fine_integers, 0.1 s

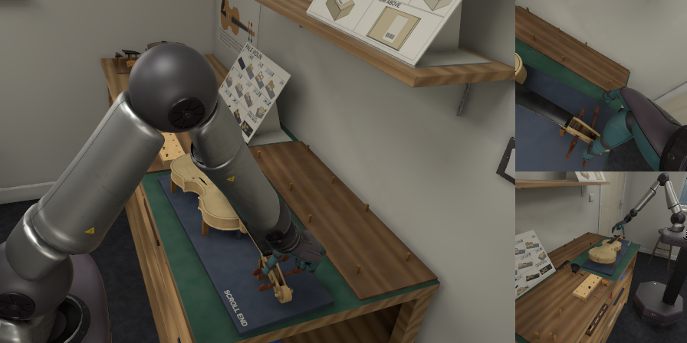R 542 109 101, -5 24 -97, 100 8 -3, 96, tips 15 -12 123, 24 106 124, 7 106 125, -10 40 66, -22 40 59. Base. Camera 158 -529 775, 35 78 -52, 93 -36 8
54196,10903,10071,-19875,-21542,-2083,9600,1522,-1237,12297,2373,10571,12431,657,10631,12521,-994,3973,6579,-2166,3953,5933,0,0,0

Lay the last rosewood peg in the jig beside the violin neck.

54453,10605,9499,-18671,-20468,-3791,9600,1542,-1223,12296,2359,10520,12472,665,10609,12516,-997,3994,6526,-2148,3954,5939,-3,13,-2
